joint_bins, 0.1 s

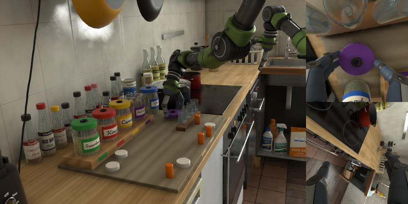R joints 37 -21 141 0 -111 -2, 352 -424 229, 61 -44 -65, 53 -38 76, 126, tips 0 -75 146, 12 74 147, -12 74 147. L joints -29 29 54 -37 -99 -66, 569 28 34, 0 0 -100, 8 100 0, 75, tips 0 46 145, 12 -46 146, -12 -45 147. Torso joints 816. Base. Camera -113 1100 460, 57 -77 -28, -81 -58 -6

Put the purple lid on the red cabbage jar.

128 128 128 128 128 128 255 128 128 128 128 128 128 128 128 128 130 127 142 126 118 118 120 128 128 128 128 128 128 128 128 128 128 128 128 128
